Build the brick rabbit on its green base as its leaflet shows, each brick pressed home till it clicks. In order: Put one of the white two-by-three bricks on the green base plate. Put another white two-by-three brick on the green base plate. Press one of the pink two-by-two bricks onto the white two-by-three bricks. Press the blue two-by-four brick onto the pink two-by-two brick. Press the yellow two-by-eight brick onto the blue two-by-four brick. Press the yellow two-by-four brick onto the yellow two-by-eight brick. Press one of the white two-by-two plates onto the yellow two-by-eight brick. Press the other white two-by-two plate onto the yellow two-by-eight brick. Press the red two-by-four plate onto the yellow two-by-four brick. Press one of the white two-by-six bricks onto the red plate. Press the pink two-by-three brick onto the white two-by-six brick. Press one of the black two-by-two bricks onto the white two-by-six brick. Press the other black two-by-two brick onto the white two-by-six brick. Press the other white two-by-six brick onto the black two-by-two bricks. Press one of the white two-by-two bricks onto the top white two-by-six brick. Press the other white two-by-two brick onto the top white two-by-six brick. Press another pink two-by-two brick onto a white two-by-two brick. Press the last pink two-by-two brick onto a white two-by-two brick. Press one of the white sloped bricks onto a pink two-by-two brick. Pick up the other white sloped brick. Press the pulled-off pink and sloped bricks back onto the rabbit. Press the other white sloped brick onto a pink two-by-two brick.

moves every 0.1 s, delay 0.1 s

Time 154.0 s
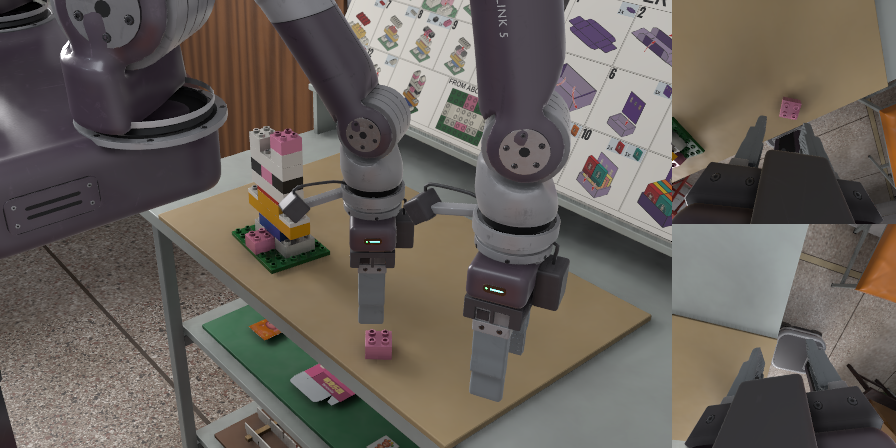C530 R536622392499600500456500410061e514498397 L509643444500600501497501400048e465534461

L501509499
hold
L499499500
hold
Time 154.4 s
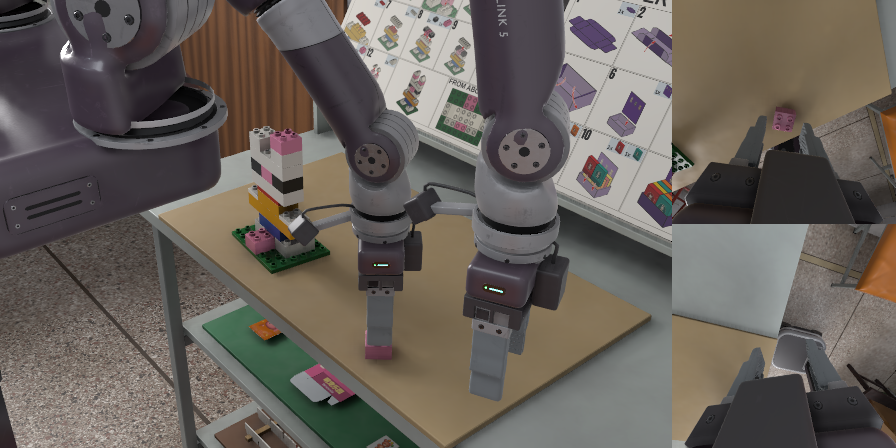C530 R535622392499600500456500410061e514498397 L511648443500600500496500400048e466540460

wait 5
R498498501 L498499501
hold
L498499501
R498499500
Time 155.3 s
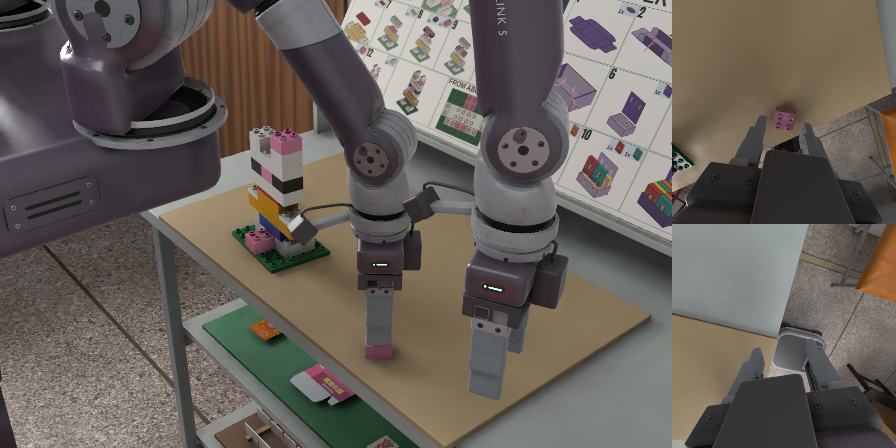C530 R535622392499600500456500410061e514498397 L510648443500600500496500400048e466539460

hold
hold
L499503500
L499508500
L499512500
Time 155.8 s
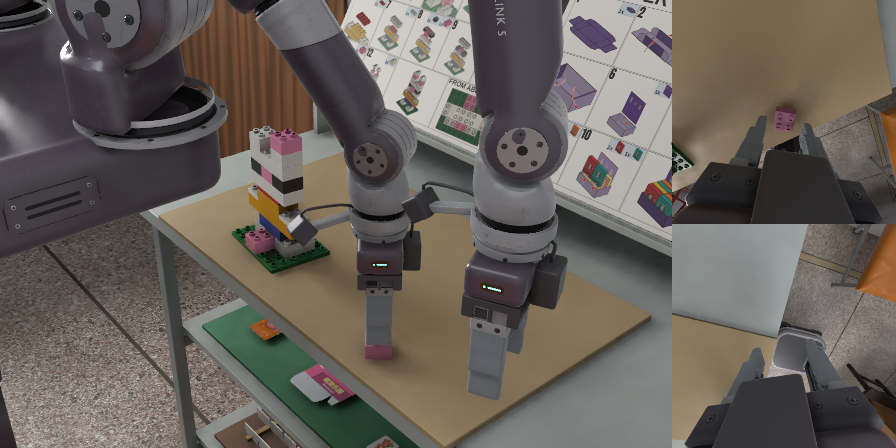C530 R535622392499600500456500410061e514498397 L510648443500600500496500400048e466540460

L499514500
L500511500500501500500
L499507500
L499502500500500500500
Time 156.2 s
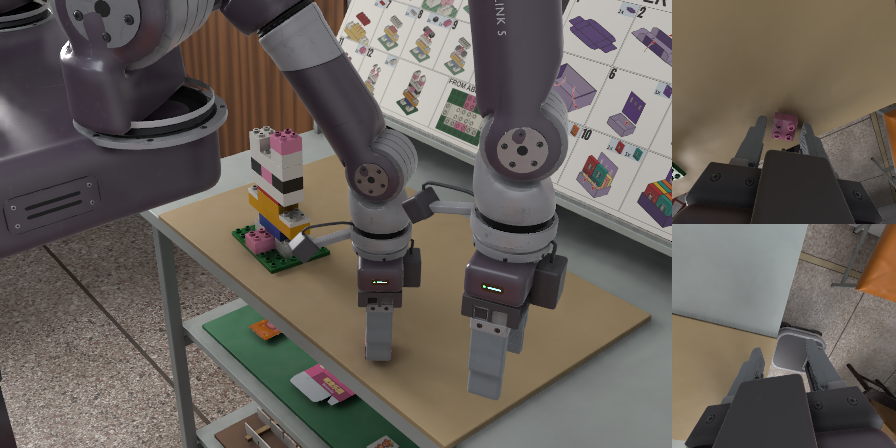C530 R535622392499600500456500410061e514498397 L511654443500600500496500400048e466545460

hold
hold
L499499500500500500460
L499499500500500500460
